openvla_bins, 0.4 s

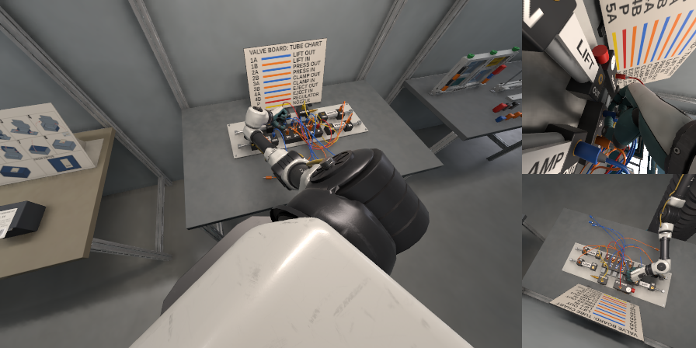R 125 -243 876, 76 39 52, 10 -86 49, 2, tips 16 34 106, 18 59 107, 7 43 69, -10 40 60, -21 40 56. Base. Head -45 60. Camera 695, 0 -50 -87

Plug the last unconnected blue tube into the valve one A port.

114 117 109 142 125 134 27 128 126 128 127 131 129 128 128 129 128 128 130 128 128 129 128 128 128 128 128
